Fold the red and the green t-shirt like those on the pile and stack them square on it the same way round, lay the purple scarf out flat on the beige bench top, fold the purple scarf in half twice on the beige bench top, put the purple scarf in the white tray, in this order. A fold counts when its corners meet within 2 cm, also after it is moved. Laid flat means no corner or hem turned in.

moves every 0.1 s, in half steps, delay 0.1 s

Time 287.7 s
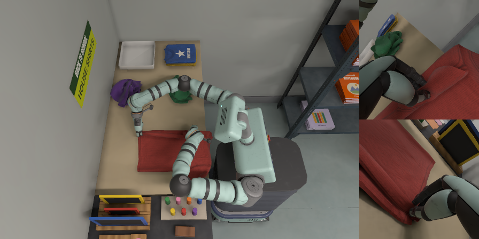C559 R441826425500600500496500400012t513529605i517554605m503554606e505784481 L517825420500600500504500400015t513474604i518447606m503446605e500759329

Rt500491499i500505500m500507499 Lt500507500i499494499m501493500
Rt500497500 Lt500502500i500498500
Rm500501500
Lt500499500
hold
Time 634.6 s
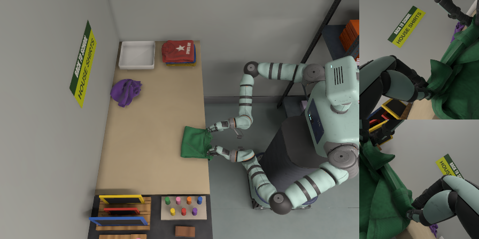C559 R538823427430571504430432479001t514528605i516542605m507541606e598772494 L536822391429570505566569470001t513470606i518457606m507457606e603778316

R485496501 L492496499
R485500499 L491500501
R485504499e494498485 L493502502
R489504501 L496500501
R494502500 L496500499
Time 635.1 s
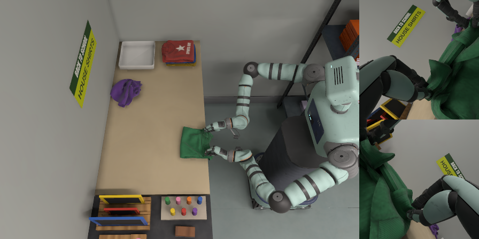C559 R533824426430571504430432479001t514528605i516542605m507541606e597771493 L533823391429571505566568470001t513470606i518457606m507457606e603778317

hold
hold
R502498501
hold
hold
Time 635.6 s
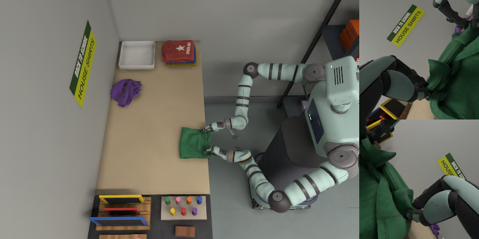C559 R532824426430571504430432479001t514528605i516542605m507541606e597771492 L533823391429571505566569470001t513470606i518457606m507457606e603778317

hold
R501498503
R499500502
R500504500
R500504500
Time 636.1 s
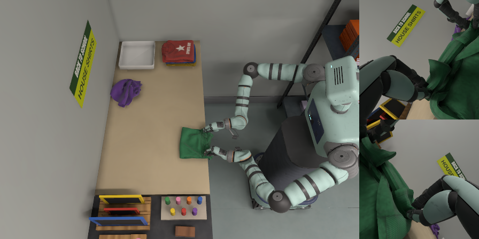C559 R532825427430571504430432479001t514528605i516542605m507541606e597771492 L533823391429571505566569470001t513470606i518457606m507457606e603778317

R500504500
R500504500
R500502500
R500502500
hold
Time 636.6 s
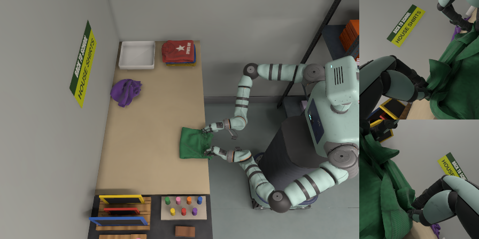C559 R532826427430571504430432479001t514528605i516542605m507541606e597772492 L533823391429571505566569470001t513470606i518457606m507457606e603778317

hold
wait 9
R502496501 L500496500
R502494501501502503500
R504492499 L497496501498500499500
R506492500500500500500 L496496501
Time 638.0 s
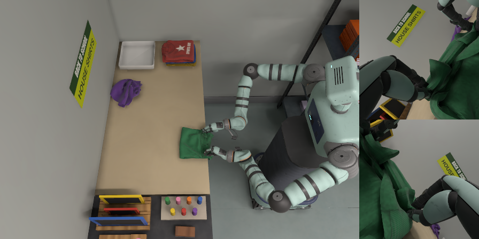C559 R532826427429570505430431479001t514528605i516542605m507541606e597773491 L532823391429571505566568470001t513470606i518457606m507457606e602777317

R504492499
R504492499
L500498500
hold
L502496501500498500500
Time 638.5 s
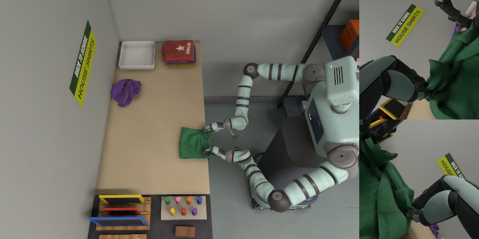C559 R532825427429570505430432479001t514528605i516542605m507541606e597772492 L531823391430571504567568469001t513470606i518457606m507457606e602777318

hold
hold
hold
R500496500t501521492i500487494m497492495 L500496500t502475490i498514494m498509495
R498494499t499510496i501498498m497502498 L499494502t500488495i499502498m497500498
R498492499t498494499i501517501m499516500 L499494502t500508499i500486501m497485500
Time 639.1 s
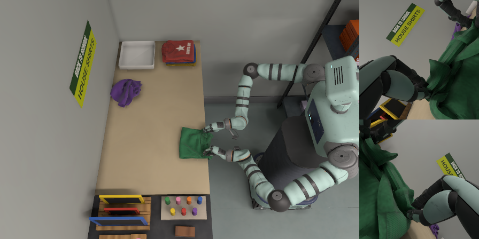C559 R532825427429570505430431479001t514528605i517542605m506541606e597772492 L531823391430571504567568470001t513470606i518457606m507457606e602777318

R498492499t498486500i500522500m501523500 L497494501t500517499i501479500m498481500
R498494499t498482500i500522499m501521499 L497494501t500520499i501478499m499482499
R498494499t499487500i500514499m500513499 L499492502502502501500t500514499i500486499m499487499
R499492497t500495500i500506500 L499492502t500505499i500495499
R499492497i500501500m499501500 L497494501t500501500m500497500
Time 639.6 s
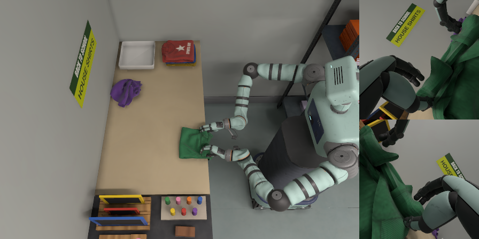C559 R531824426429570505430431479038t512514604i518565605m504564605e597771492 L530822391430571505567568470038t513486605i518435605m504437605e602777318

R498494499e496490494 L497494501
R498494499i500499500 L499494502
hold
L502496501
hold
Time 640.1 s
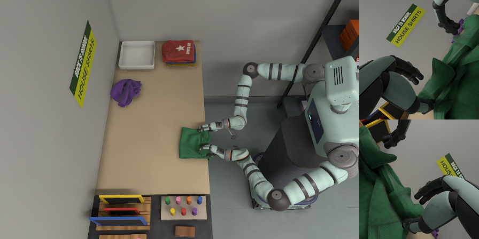C559 R530823426429570505430431479040t513513604i518566605m503565605e596770491 L529821392430571505566568470040t513487605i518434605m504434605e601777318

L502496501
R502496501501498498500t500497500i500503500m500503500 L502494501t500502500i500498500m500497500
R500488500499498491500t500495500i500505500m500505500 L502488501499500491500t500505500i500495500m500495500
R500480500499500485500 L500482500499500483500e489464502
R497474501498500476500 L498476499498500476500
R495470502498500470500 L498472499497500472500
R496472501498500468500 L498474499498500470500
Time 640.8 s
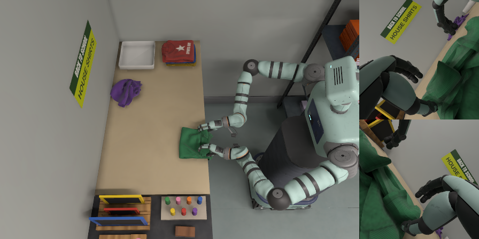C559 R530820426438578504423440479049t512509604i518570605m503570605e595764492 L529819392438579504574560469049t513492605i518430605m503430605e600770318

R498478499498500468500e496448494 L496480499496500467500
R496486501498500468500e497452490 L496486501496500467500
R495490502496500467500 L497490501498500468500
R497494503496500467500 L497494501498500468500
R497496501498500468500 L496496499496500467500
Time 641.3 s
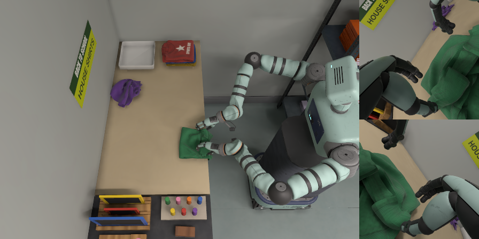C559 R529816426465594502408466480050t512508604i518570605m503570605e595751492 L529815392464593502588534468050t513492605i518429605m503429605e597756321

R496496501498500468500 L496496499496498467500
R496494501498500468500 L498496499498498468500
R497496503498500468500 L498496499498500468500
R497496501498500468500 L496496501498500468500
R496496501498500468500 L496498501498500468500
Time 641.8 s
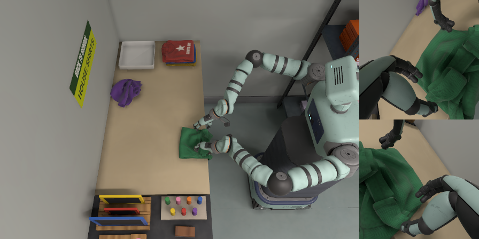C559 R528817427498600500402498480050t512508604i518570605m503570605e594744486 L528815391498600500595502468050t513492605i518429605m503429605e594746329

R497498501498500470500 L497500501498500470500
R500500500498500476500 L500500500498500476500e491510533
R500498500499500485500 L502500501499500483500
R502498501499500491500
hold
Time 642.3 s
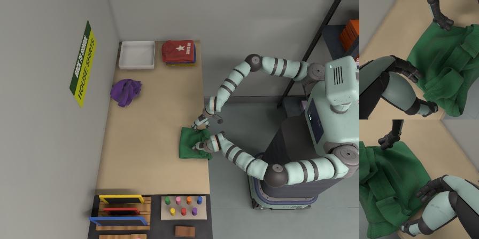C559 R527817427520598498404519480050t512508604i518570605m503570605e592747482 L527816391520598499593481468050t513492605i518429605m503429605e593748335

L504496499500500500500
hold
hold
R506498500e498498493 L498504499
R508500501501500498500 L496508499499500497500
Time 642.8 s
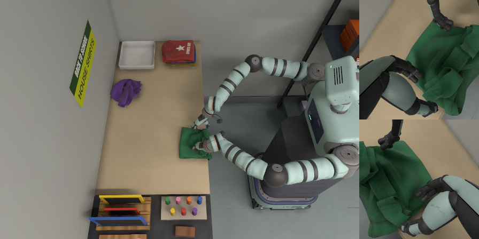C559 R528817427521598498404520480050t512508604i518570605m503570605e592746482 L527816391521598499593480468050t513492605i518429605m503429605e593749336

R508504501501502496500 L496512499499500496500
R511508499501502496500 L499514497499498496500
R511510499502500494500 L503514499499500496500
R513512500500500494500 L504512499500500494500
R515510501500500494500 L508508501500500494500
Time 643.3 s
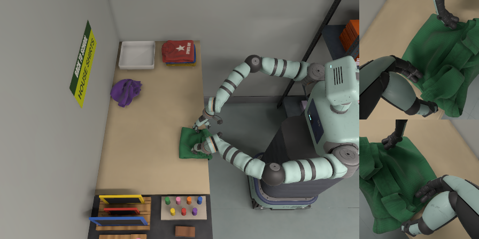C559 R530820427525597499405525481050t512508604i518570605m503570605e592748481 L526821391525597498592476468050t513492605i518429605m503429605e592753338

R516504501500500494500 L511504499500500494500
R517500499500500494500 L517498499498500493500
R517496499498500493500 L521496501498500493500
R517494499499500491500 L522494499500500494500
R517496499501500492500 L523494500501500492500
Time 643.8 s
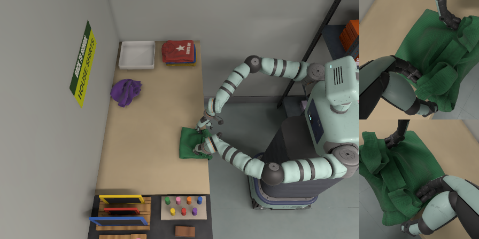C559 R533821427531595498407530481050t512508604i518570605m503570605e592748482 L529822391531595497590470469050t513492605i518429605m503429605e592753338

R517496499500500494500 L525494500499500491500
R518496502498500493500 L523494500498500493500
R518494502498500493500 L523492500500500494500
R519496500500500494500 L523492500500500494500
R520496498500500494500 L522490499500500494500
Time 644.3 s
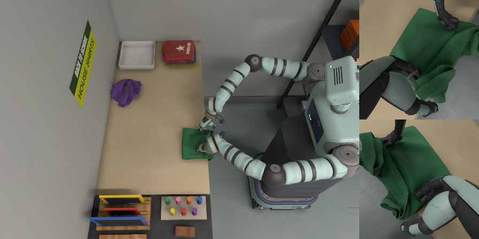C559 R538821427538593497409536480050t512508604i518570605m503570605e593748484 L535821391537593497588464469050t513492605i518429605m503429605e592751336

R519496500500500494500 L522490499500500494500
R519496500500500494500 L521492501500500494500
R519496500500500494500 L521494501500500494500
R519498500 L521494501499500496500
R519498500 L522496499
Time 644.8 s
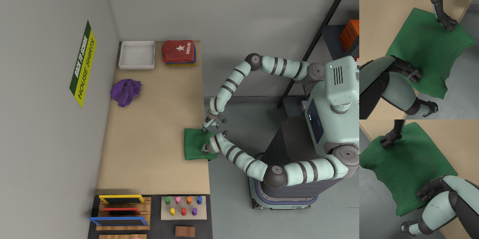C559 R543820427543590497411542480050t512508604i518570605m503570605e593747485 L541819391543590497585459469050t513492605i518429605m503429605e593750334

R521500501 L523498500
R521502501 L523498500e501492496
R521504501 L522498499
R519504500 L522500499
R515502501 L516500501
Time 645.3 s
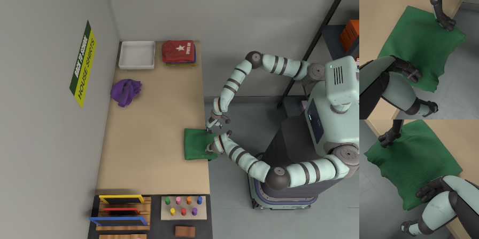C559 R548822427543590497411542480050t512508604i518570605m503570605e594746488 L547820391543590497585458469050t513492605i518429605m503429605e594746331

R513500500 L513498500
hold
hold
R502498501
hold
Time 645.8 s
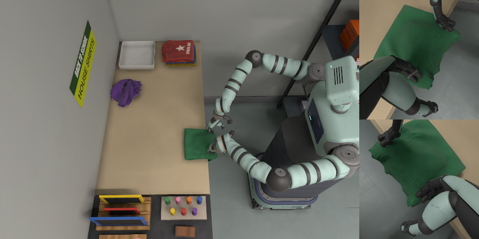C559 R550822427543590497411542480050t512508604i518570605m503570605e594745488 L549820391544590497585458469050t513492605i518429605m503429605e594746330

hold
hold
hold
hold
hold
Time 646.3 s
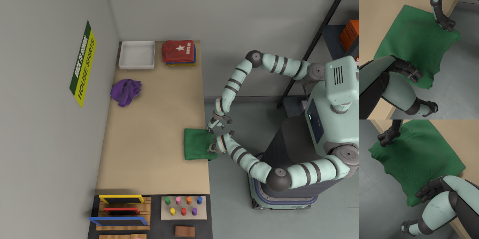C559 R550822427543590497411542480050t512508604i518570605m503570605e594745488 L549820391544590497585458469050t513492605i518429605m503429605e594746330

hold
hold
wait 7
R498490499 L500492500
R494484498499498502500 L498488499499500502500
R490482499499498504500 L494486500501500504500
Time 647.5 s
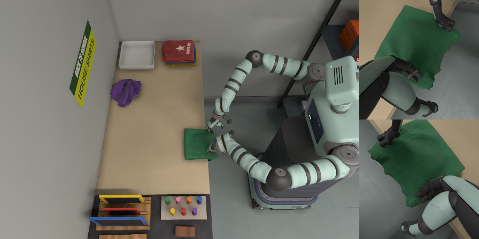C559 R549821427543590497411542480050t512508604i518570605m503570605e594745488 L548819391544590497585458469050t513492605i518429605m503429605e594746330

R485482499501500504500 L490486499500500506500
R482486498501500504500 L485490499500500506500
R480492497500500506500 L484494499500500506500
R477498499499500508500 L479498499500500506500
R475498500500500506500 L475500500502500507500
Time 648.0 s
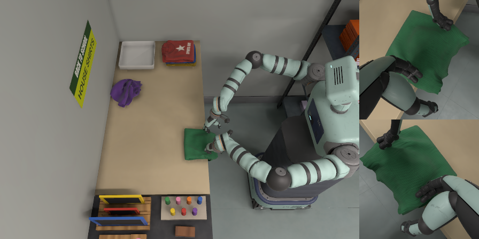C559 R544819426539592498410538479050t512508604i518570605m503570605e594745487 L544817391539592497587462469050t513492605i518429605m503429605e594745331

R478498501500500506500 L477500499502500507500
R484500499502500507500 L482502498500500506500
R490502499502500507500 L487506500500500506500
R494506500500500506500e497506490 L494510500
R496514501e497510490 L498516499501500504500
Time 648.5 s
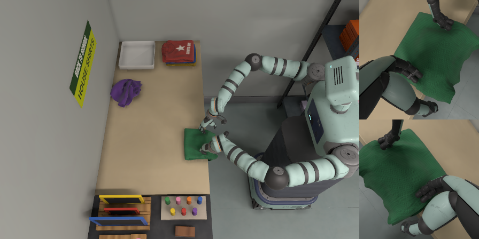C559 R538820426534594498408533480050t512508604i518570605m503570605e593747484 L538819391534594498589467468050t513492605i518429605m503429605e593748332

R498518499499500504500 L500520500501500504500
R500518500501500504500 L500518500501500504500
R502512501 L500512500
L502506501
hold
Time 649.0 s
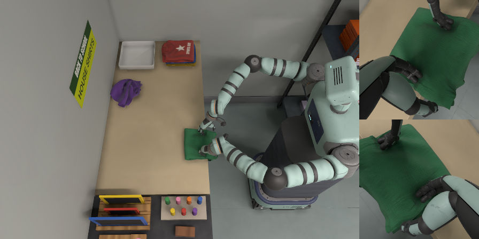C559 R537825426531595498407530480049t512508604i518570605m503570605e592749483 L537824391531595498590470468050t513492605i518429605m504430605e593751333

R502498501
hold
Rm501501500
R502498501m501501501 Lm500499500
R498498499 L500498500
